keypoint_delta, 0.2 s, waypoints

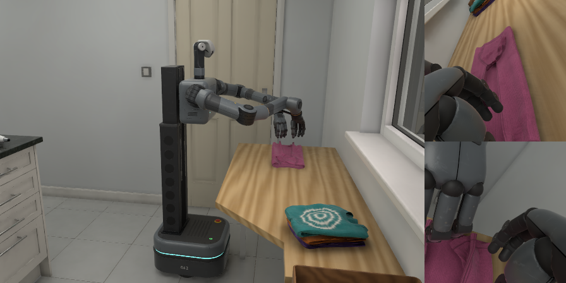R 499 521 2100, -3 100 -5, 53 6 84, 42, tips 17 18 124, 26 76 125, 6 76 125, -15 76 121. L 410 541 2178, 1 99 -10, -11 10 99, 39, tips 16 -19 124, 26 -75 125, 6 -74 125, -15 -75 121. Base. Camera 614, 0 26 97, 100 0 0

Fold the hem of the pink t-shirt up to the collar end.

R508511515507501493498501509t500500500i500500500m500500500r500500500 L500505500503499496492500504t500500500i500500500m500501500r500501500 B500500499
